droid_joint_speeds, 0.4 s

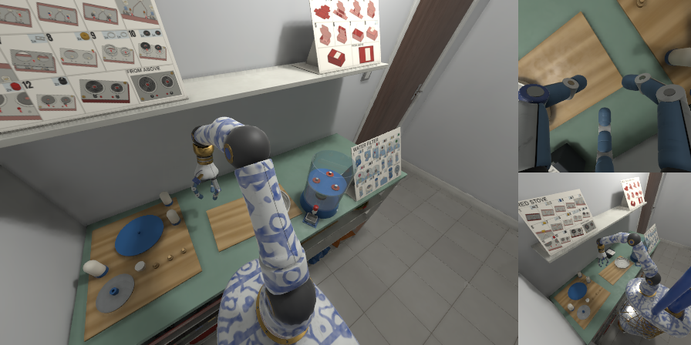R joints 7 35 13 84 3 75 -19, 525 57 1048, -23 17 -96, 91 40 -15, 50, tips 0 -33 146, 29 16 147, -29 17 146. Torso joints 593. Base. Camera 12 110 1622, 63 -36 -69, -50 -87 0

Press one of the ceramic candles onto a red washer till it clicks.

[-0.39, 0.38, 0.00, -0.48, 0.07, -0.02, 0.58, 0.64, 0.000, 0.000, 0.000, 0.000, 0.000, 0.000, 0.000, 0.000, 0.000, 0.000, 0.000, 0.000, 0.000]
